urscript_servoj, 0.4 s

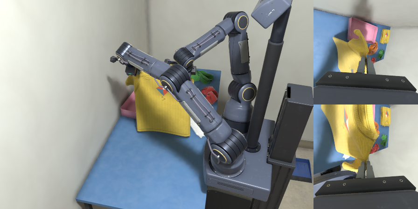R joints -35 18 13 104 -41 104 50, 328 -142 426, 6 -61 -79, 8 -79 61, 4. L joints -27 52 -2 46 16 72 28, 593 -117 425, 6 -60 -80, 8 -79 60, 5. Torso joints 571. Base. Camera 28 1018 1159, 30 -74 -60, -93 -36 -3
servoj([-0.6173, 0.3082, 0.2341, 1.8190, -0.7234, 1.8165, 0.8796]) # right
rq_move(245) # right
servoj([-0.4699, 0.9108, -0.0262, 0.7986, 0.2711, 1.2517, 0.4843]) # left
rq_move(243) # left
set_torso([0.571])
set_base([0.000, 0.000, 0.0000])

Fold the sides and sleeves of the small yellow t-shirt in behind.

rq_move(240) # right
rq_move(239) # left
